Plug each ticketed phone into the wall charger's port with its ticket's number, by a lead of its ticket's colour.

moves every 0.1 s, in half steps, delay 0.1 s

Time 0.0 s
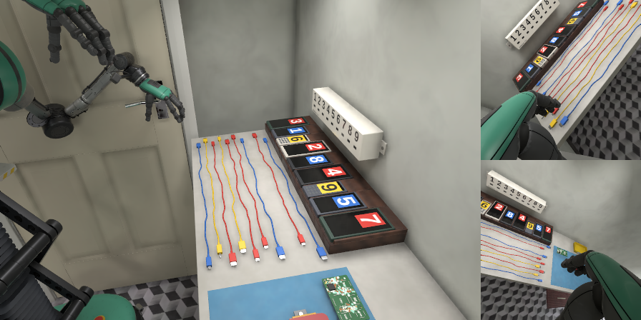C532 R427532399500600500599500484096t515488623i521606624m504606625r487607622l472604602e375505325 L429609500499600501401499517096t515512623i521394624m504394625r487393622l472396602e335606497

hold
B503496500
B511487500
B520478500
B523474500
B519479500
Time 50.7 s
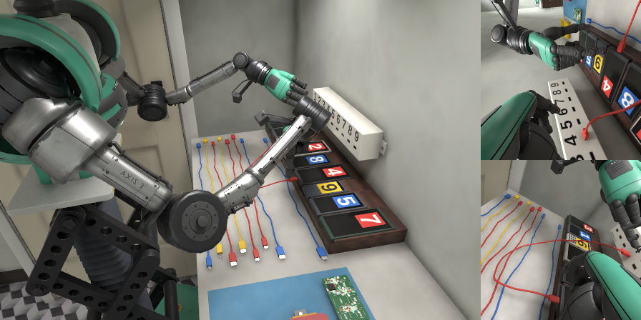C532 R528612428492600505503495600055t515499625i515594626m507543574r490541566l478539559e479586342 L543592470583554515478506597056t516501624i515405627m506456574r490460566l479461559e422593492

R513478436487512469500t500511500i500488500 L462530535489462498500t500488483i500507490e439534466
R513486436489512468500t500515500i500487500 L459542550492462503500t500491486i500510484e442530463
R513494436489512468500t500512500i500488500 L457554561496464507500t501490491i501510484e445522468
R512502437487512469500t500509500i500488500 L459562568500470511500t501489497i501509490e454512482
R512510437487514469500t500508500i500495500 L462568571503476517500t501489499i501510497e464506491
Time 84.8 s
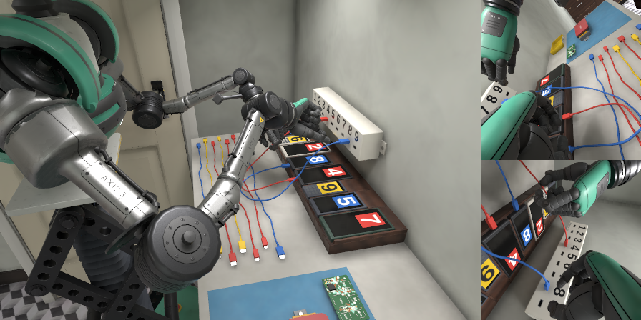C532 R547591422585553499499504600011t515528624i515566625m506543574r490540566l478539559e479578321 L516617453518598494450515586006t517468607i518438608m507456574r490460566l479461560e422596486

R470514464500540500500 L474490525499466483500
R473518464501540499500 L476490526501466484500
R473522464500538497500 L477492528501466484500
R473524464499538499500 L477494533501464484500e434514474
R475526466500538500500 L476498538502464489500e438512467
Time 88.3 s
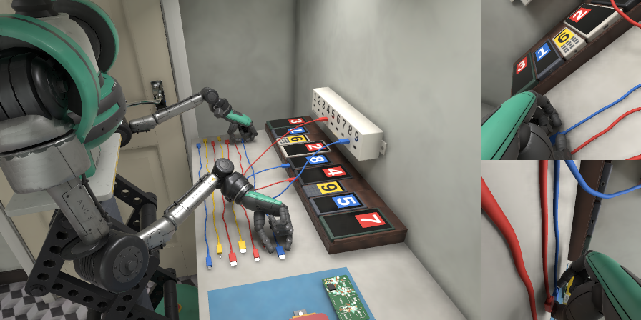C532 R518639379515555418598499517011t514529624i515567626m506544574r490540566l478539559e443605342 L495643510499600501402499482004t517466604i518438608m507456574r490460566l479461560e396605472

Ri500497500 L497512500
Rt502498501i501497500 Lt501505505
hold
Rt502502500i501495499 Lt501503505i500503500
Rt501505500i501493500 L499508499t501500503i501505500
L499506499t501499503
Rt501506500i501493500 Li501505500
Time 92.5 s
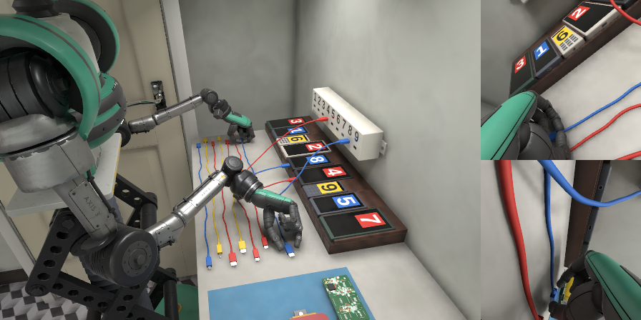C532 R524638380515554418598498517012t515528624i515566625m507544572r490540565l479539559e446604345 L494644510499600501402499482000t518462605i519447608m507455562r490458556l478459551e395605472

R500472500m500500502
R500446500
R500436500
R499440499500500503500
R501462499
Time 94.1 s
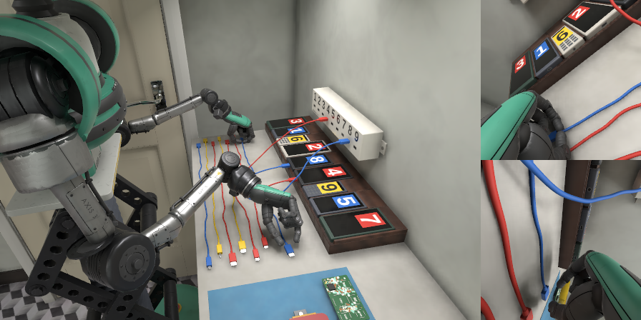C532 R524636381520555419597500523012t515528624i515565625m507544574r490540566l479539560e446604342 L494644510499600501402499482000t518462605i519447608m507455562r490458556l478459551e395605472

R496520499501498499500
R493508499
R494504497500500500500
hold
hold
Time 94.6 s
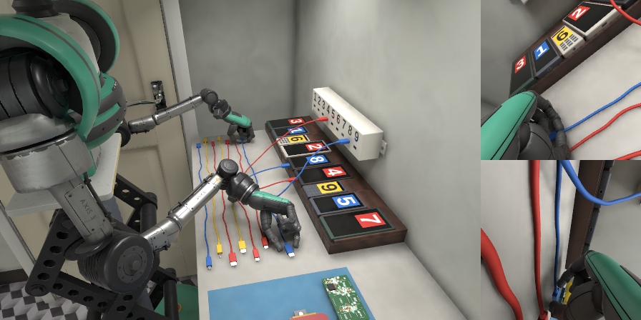C532 R523639381521554419597499524012t514529624i515567626m507544574r490540566l479539560e445604341 L494644510499600501402499482000t518462605i519447608m507455562r490458556l478459551e395605472

Rt501502500i500496500
Rt501504500i501494500
Rt501505500
Ri501492499
Rt501504500i501491499
Rt501504500i501491499
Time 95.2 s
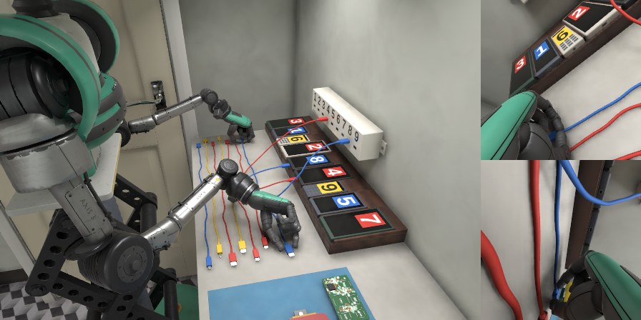C532 R523639381521554419597498524007t514532624i515565626m507544574r490540566l479539560e445604341 L494644510499600501402499482000t518462605i519447608m507455562r490458556l478459551e395605472

Rt500504500i501491499
Rt501504498i502491497
Rt502514495i503482493m500500497r500500498l500500498
Rt503522491i505473489r500500497l501500497
Rt503524490i505472488m500500497
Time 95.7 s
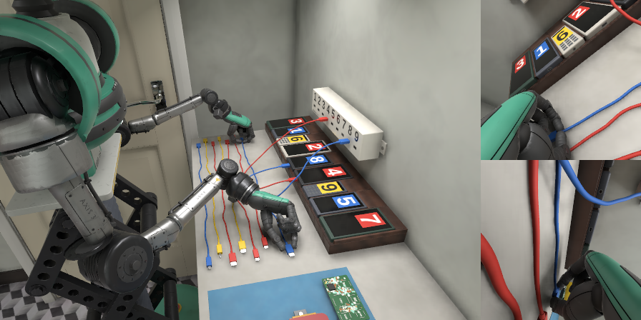C532 R523639380521554419597498524003t515535624i515561626m507544574r490540565l479539559e445604341 L494644510499600501402499482000t518462605i519447608m507455562r490458556l478459551e395605472

Rm500500497r500500497l501501497
Rm500500497r500500497
Rm500500497l500500498
Rm500500497r500500497l500500498
R497502500 L500496500
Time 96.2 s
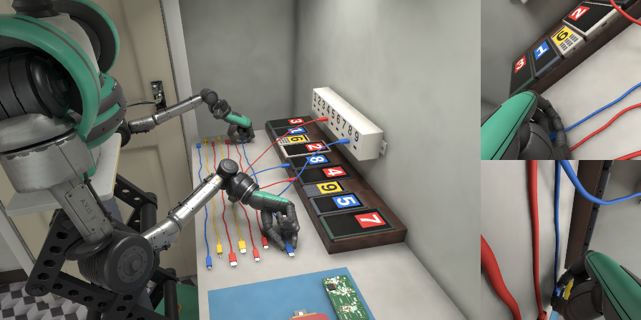C532 R523639380521554419597498524001t515536623i516561626m507544568r490540560l479540555e445604341 L494644510499600501402499482000t518462605i519447608m507455562r490458556l478459551e395605472

R497492500t503522491m500500497r500501497l500501498 L500482500
R497476500500500500500 L497464497
R497454500t502519493i503476490m500500497l500501498 L488446495
R489440500500498500500t502512496i502483494m500500497r499501498 L474438493
R467442497500494500500t502509497i500486495m500501498 L454442488
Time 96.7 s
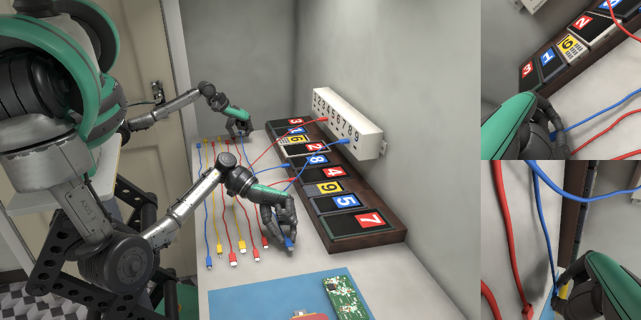C532 R523634381521554419597498524001t515536624i518560626m507544565r490541557l479541552e445604341 L493637510499600501402499482000t518462605i519447608m507455562r490458556l478459551e395605473

R444452492500488500500t504511497i499485495r499501499l500501499 L440450480500502500500t501493497i502507496r500499499l500499500e456496486
R426460492499482501500t504514495i501483493r500502499 L454450474503514500500t501491496i502509495e463496493
R423464497499478501500t503518494i502481493 L482448470508526500500t501492496i501508495m500500501r500499500
R446466518499474501500t503521492i503479491r500501500 L517454470511532500500t500495498i500506497m500500502r500500501l501500501
R475462542499468501500t503523491i504477491e507496487 L541462473511536500500i501506496m500501503r500501502l501501502
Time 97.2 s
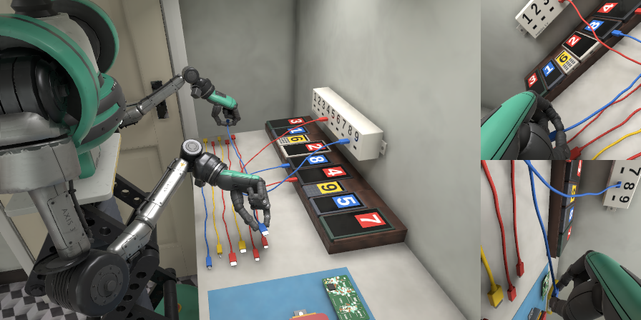C532 R506621380534555423592499539003t516534624i516559626m507545563r490543555l478542551e438604331 L483621504500600506400500494000t518462605i519448608m507455563r490457556l478458551e386603473

R508460565499466501500t503526489i505475489e527498512 L553474478511536500500t501494497i501507496
R531460578500466500500t502523491i504477491e538500530 L557482479511536497500t501496499i501504498r500500501
R541462582500468500500t503525490i505475489 L557490477511536497500m500500501r500500501
R544462582500468500500 L554498477511536497500m500500502r500500502l500501501
R547462582500468500500 L554506477511536497500t500496498i500505497
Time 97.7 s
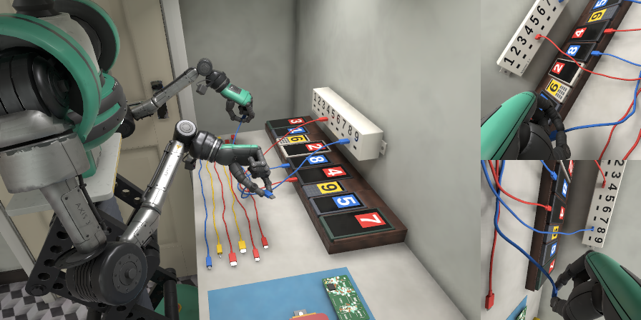C532 R511611397553554435578499563002t515535624i519559626m507545563r490543556l478542551e444603334 L496616498504599515403501524000t518462606i520447609m507456565r490458558l479459553e397601483

R547464579500468500500 L553510478511536497500t500495497i500506496l500500501
R541470568501472501500 L545512481510530498500t501494497i501507496
R532476551503478500500 L533510485507522498500
R517486526 L517504491504512498500t501493496i502508495
R503496508 L506500497t501492496r500500499
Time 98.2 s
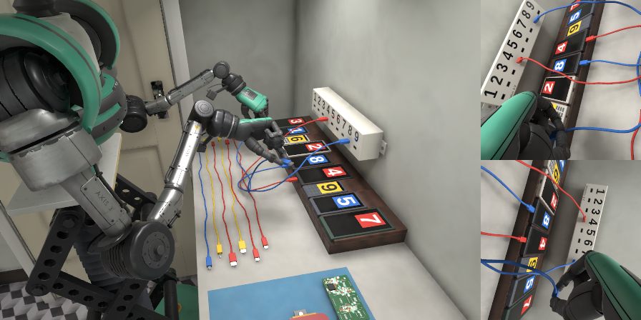C532 R523602417569554451558500581003t515535624i516559626m507545563r490543556l478542551e454602344 L509619493511597522414498552000t518462606i520447609m507456567r490458560l478459554e406599488

R499500501500498500500t503518494i503482493 Lt500493497m500500498r500500498l501500498
R500500500t502511496i502488496 Lt501493497m500500497r500499497l500499498
Ll500499498
Lm500499498r500499498
Ri502488496
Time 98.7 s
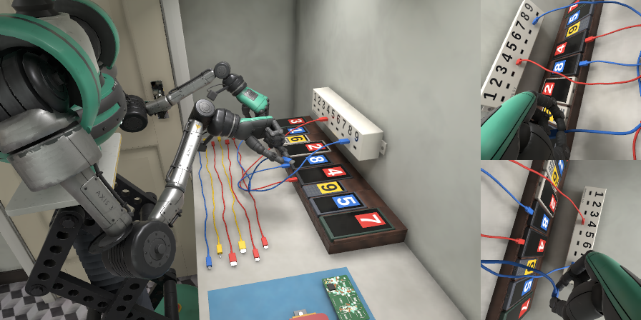C532 R523602417569554452558500582004t515534624i516560626m507545563r490543556l478542551e455601344 L510619493512597522415498552000t517462606i522448609m507456564r490457557l478458552e407599488

B501500505
B503500518
B505499536
B508499552
B509499560
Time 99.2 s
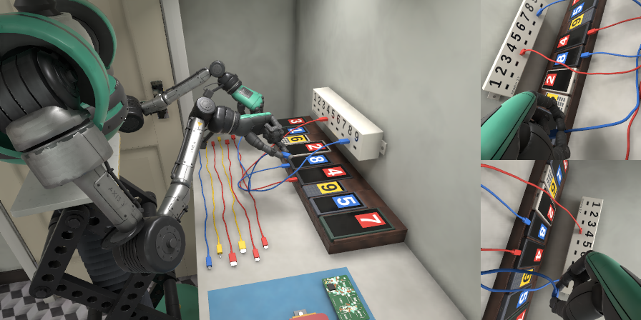C532 R523602426572554457551499586004t515534624i516560626m507545563r490543556l478542551e459601346 L504619500510597523411498546000t517462606i522448609m507455563r490457556l478458552e404599488

B509499560
L500500500 B508499553
B506499540
B503499521
hold
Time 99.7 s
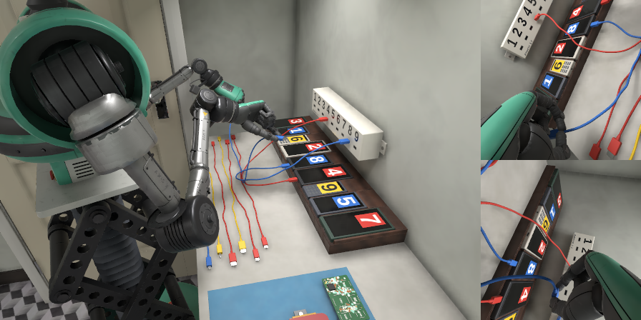C532 R521602447579554471535500594004t515534624i516560626m507545563r490543556l478542551e473601358 L488619517506597524404499528000t517462606i522448609m507455563r490457556l478458552e391599486

hold
hold
hold
hold
R502498504500498500500
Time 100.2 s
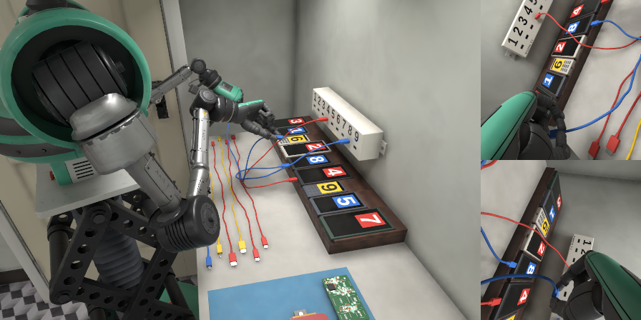C532 R521602447579554471535500594004t515534624i516560626m507545563r490543556l478542551e474601359 L488619517506597524404498528000t517462606i522448609m507455563r490457556l478458552e390599485

R508494527500490500500
R515488555500482500500
R522484580500472500500
R526482595500466500500t502515496i502486495e550470541
R529480601501462501500t502517495i503483494e564458540
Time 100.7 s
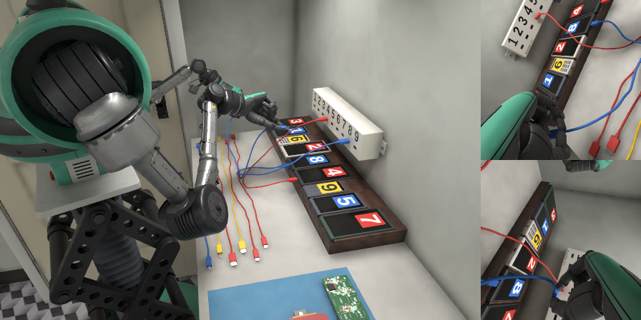C532 R525599461583554483520500598004t515534624i516560626m507545563r490543556l478542551e477599364 L488619517506597524404498528000t517462606i522448609m507455563r490457556l478458552e390599485

R531480599501462501500t503520493i504481492e557458542
R535486595501464501500t503522491i504478491
R540492589503468500500t503524490i503476489
R550500573503474500500t504525490i503475489
R556510554501482501500
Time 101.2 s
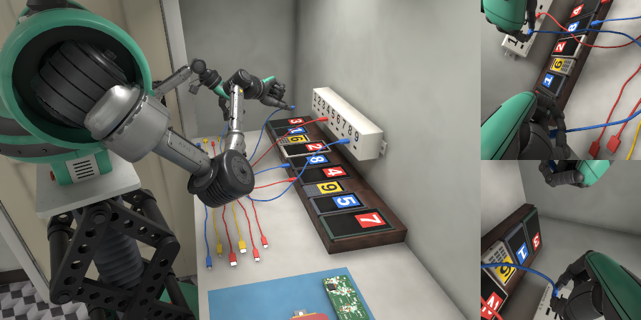C532 R535596487584553509490500599002t515535624i519559626m507545563r490543556l478542551e490589376 L488619517506597524404498528000t517462606i522448609m507455563r490457556l478458552e390599485

R557520533501490501500
R550522516
R528514505
R510504501500498500500t503522491i504479491
Rt502515495i502486495
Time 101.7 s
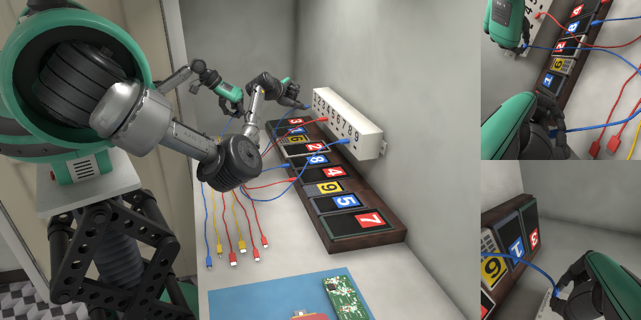C532 R546600493583554514483499599003t516534624i516559626m507545563r490543556l478542551e494584381 L488619517506597524404498528000t517462606i522448609m507455563r490457556l478458552e390599485

Rt502512496i502489496
hold
Rt502509497i502489497
Rt501508498i501490497
Ri501491497
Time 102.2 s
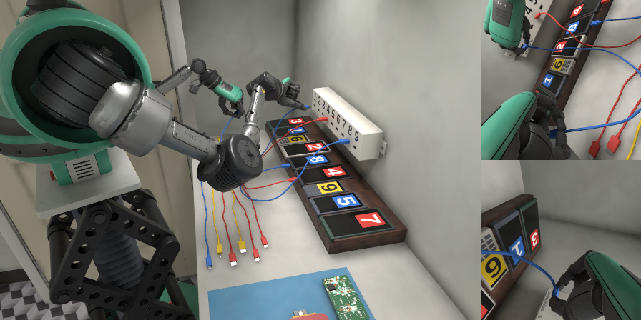C532 R546600493583554515483499599003t516534624i516560626m507545563r490543556l478542551e495583381 L488619517506597524404498528000t517462606i522448609m507455563r490457556l478458552e390599485

Rt500508498i501492498
Rt500508498m500500501r500500501l501500501
Ri501493498m500499501l501499501
Rt500507498m500499502r500499501
Rr500499501l500499501
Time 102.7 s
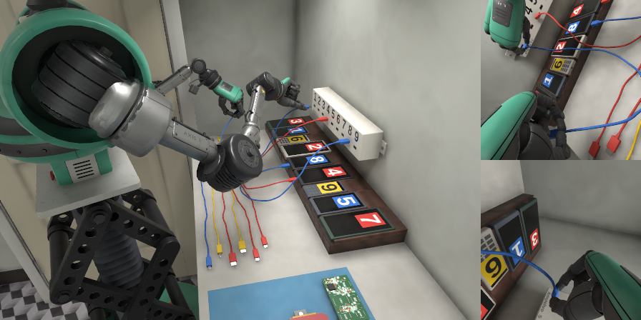C532 R546600493583554515483499599004t516534624i515560626m507545564r490543557l479541552e495583381 L488619517506597524404498528000t517462606i522448609m507455563r490457556l478458552e390599485

hold
R503498500501498501500r500500501
R511498502502494504500t501506498m500500501
R516496504502492507500l501500501
R511496502i501493498
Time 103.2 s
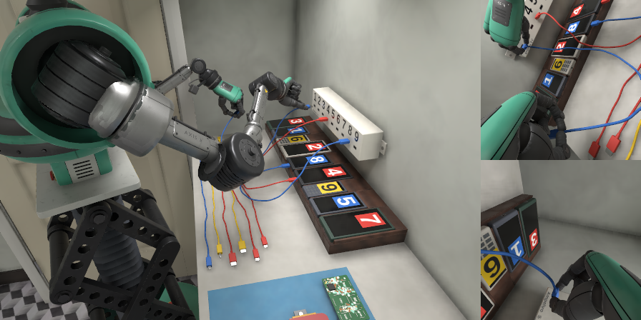C532 R547600494582555517480498598004t515534624i515560626m507544565r490542558l478541552e495583381 L488619517506597524404498528000t517462606i522448609m507455563r490457556l478458552e390599485

R506496500
R503496494
R502498491
R503504494
R501504501
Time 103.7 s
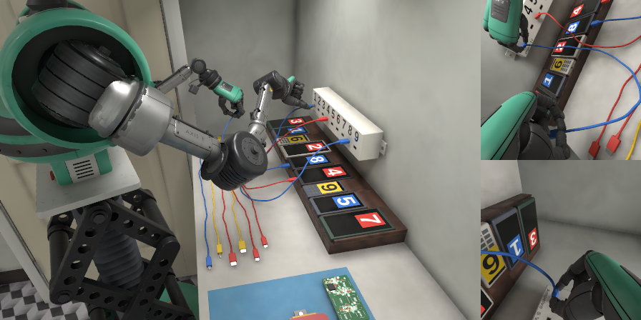C532 R549599493580556519479498598004t516534624i515560626m507544565r490542558l479541553e497582380 L488619517506597524404498528000t517462606i522448609m507455563r490457556l478458552e390599485

R499502507
R499498507
R500496506
R501496501
R504498498500498500500
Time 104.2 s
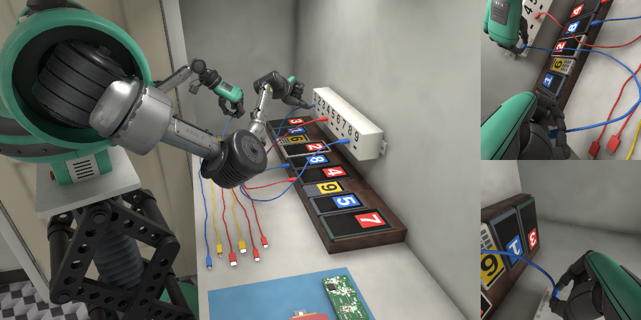C532 R549599494580556519479498598004t516534624i515560626m507544565r490542558l479541553e497581381 L488619517506597524404498528000t517462606i522448609m507455563r490457556l478458552e390599485

R506500497500496500500
R506500497t499507498
R507500498500496500500t499508498i501492498
R507500498t499507498i501493498
R507502498t499508498i501492498
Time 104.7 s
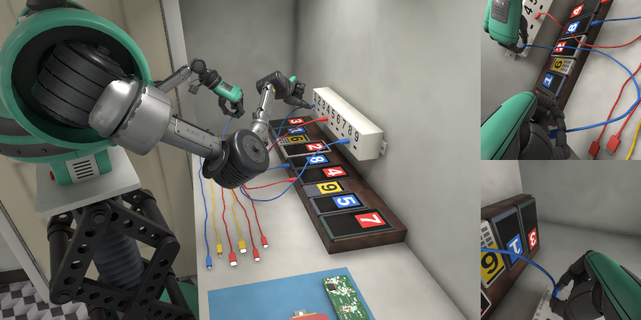C532 R550599494580556521476498597003t516534624i515560626m507544565r490542558l479541553e498581380 L488619517506597524404499528000t517462606i522448609m507455563r490457556l478458552e390599485

Rt500509497i502491497m500500499r500500499l500501499
Rt500510497i502489497m500501498
Rt500512496i502488496r500501498l500501498
Rt500513496i501487496
Rt501519494i503481493
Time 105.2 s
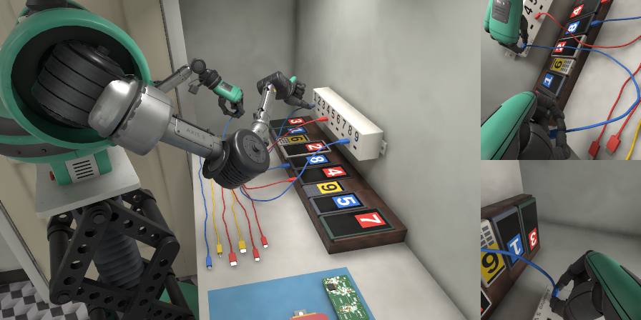C532 R550599494580556521476498597003t515534624i516560626m507545564r490543557l478542552e498581380 L488619517506597524404499528000t517462606i522448609m507455563r490457556l478458552e390599485

Rt502525490i505475489
R504500498500498500500
R507500498
R510500498500498500500i505475489m500500499
R510500501
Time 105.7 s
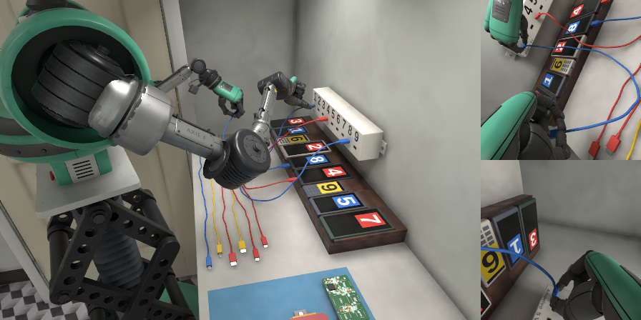C532 R550599494579556522475498597002t516535624i515560626m507545564r490543556l478542551e498580379 L488619517506597524404499528000t517462606i522448609m507455563r490457556l478458552e390599485

R511502502
R513502501
R514502499
hold
hold
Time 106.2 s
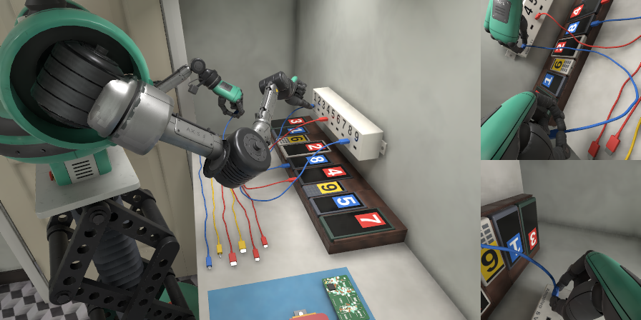C532 R551599494579556523474498597002t516535624i516560626m507545563r490543556l478542551e499580379 L488619517506597524404499528000t517462606i522448609m507455563r490457556l478458552e390599485

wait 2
Rt502528487i506471486
Rt502533484i507466482
R513502498t502534483i507465481
R514502499
R517502499
R518504501
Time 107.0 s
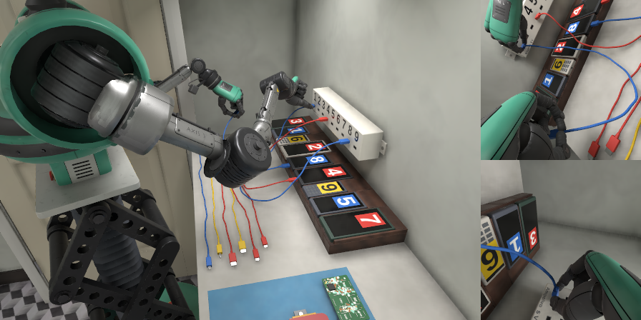C532 R552599494579556523474498597002t515536624i516560626m507545563r490543556l478542551e499580379 L488619517506597524404499528000t517462606i522448609m507455563r490457556l478458552e390599485

R520504499
R520504499
R523504499
R525504499
hold
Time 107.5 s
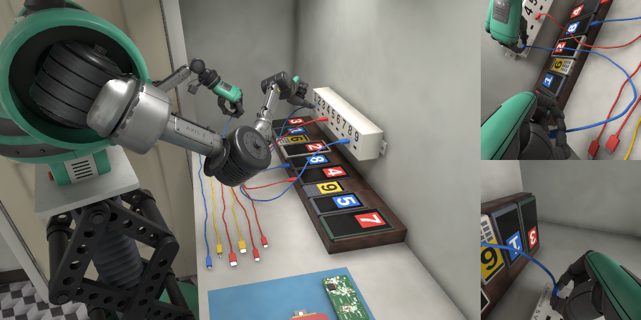C532 R552599494579557523474497596001t516536623i516560626m507545563r490543556l478542551e499579380 L487618517506597524404499528000t517462606i522448609m507455563r490457556l478458552e390599485

Rt503532484i507464480
R520504499
R514504499
R514504499
hold
hold
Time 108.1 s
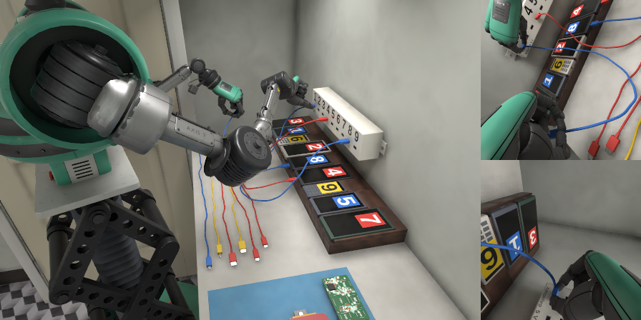C532 R552599494579557523474498596002t517536623i516560626m507545563r490543556l478542551e499579380 L488619517506597524404499528000t517462606i522448609m507455563r490457556l478458552e390599485

R503502500500500500500
hold
hold
hold
R500500500
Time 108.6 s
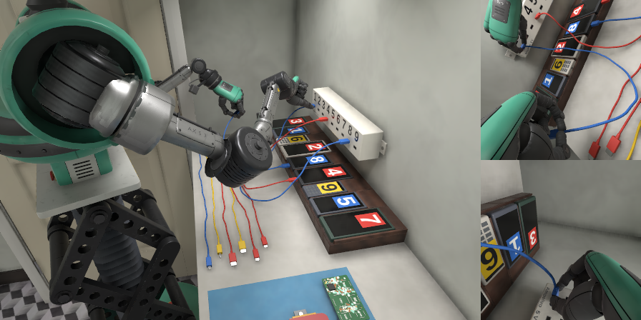C532 R552599494579557523474498596002t516536624i516560626m507545563r490543556l478542551e499579379 L488619517506597524404498528000t517462606i522448609m507455563r490457556l478458552e390599485

hold
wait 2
Rt503531485i507466482
Rt501516494i503482493
Rt500499500i500500501
Ri500501500
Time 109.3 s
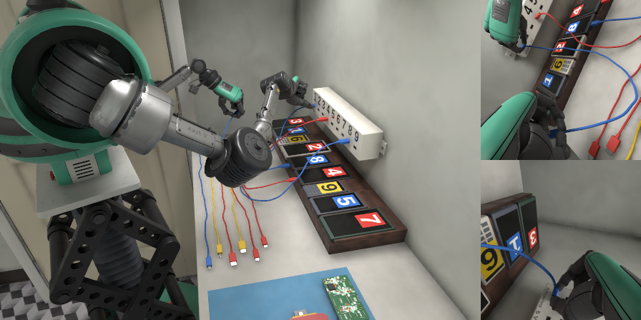C532 R552599494579556523474498596002t516535624i516560626m507545563r490543556l478542551e499580380 L488619517506597524404498528000t517462606i522448609m507455563r490457556l478458552e390599485

Rt500499500i500501500
Rt500499500i500502499
Rt500497499i499503499
Rt500495500i500504499m500500502r500498504l500500502
Ri500503500m499499507r500499504l500499503
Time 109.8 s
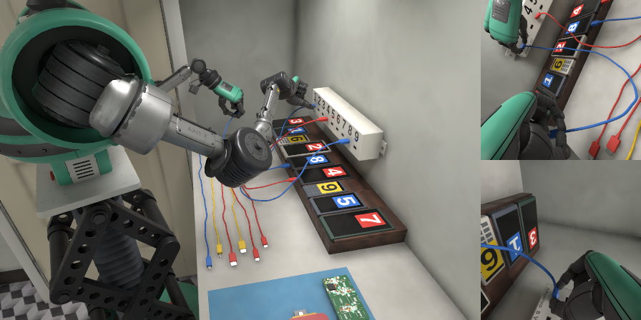C532 R552599494579557523474498596007t516532624i515563626m507545563r490543556l478542551e499580379 L488619517506597524404498528000t517462606i522448609m507455563r490457556l478458552e390599485

Rt499498501i500501500m499499505r500497505l501497504
Rm500499507r500499506l501498505
Rm500500505l500500503
Rm500500505l500500503
R496488499r500500502 L490490496499498501500
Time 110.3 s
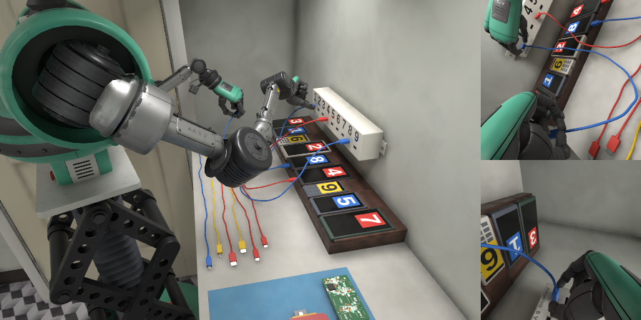C532 R552599494579557523474498596011t515528624i515566625m507543571r490540564l479540557e499579380 L488619517506597524404498528000t517462606i522448609m507455563r490457556l478458552e390599485

R491472498m500500502 L474474490495496506500
R471458490500502500500l500500501 L457456485490496510500
R444452478500506503500 L447442481489494512500t501492496m500500499l500500499
R429466459500516506500 L447442481489492512500t501491495i499509494
R431488439502528507500 L455454483489494512500t501490494i499510493
